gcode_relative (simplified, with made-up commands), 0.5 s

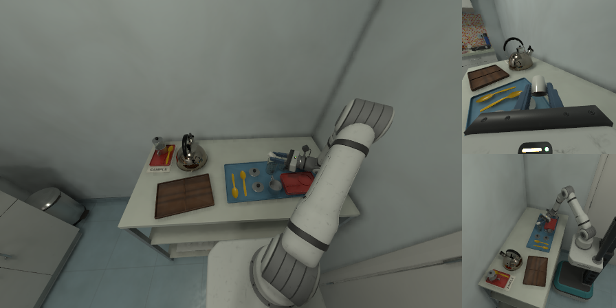R 550 -114 970, 51 84 -18, 86 -51 1, 32. Base. Camera 4 145 1571, 69 -4 -72, -6 -100 0

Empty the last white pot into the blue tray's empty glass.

G91 G1 X3.8 Y6.8 Z0.6 A-16.4 B9.8 C-1.4 S29.2
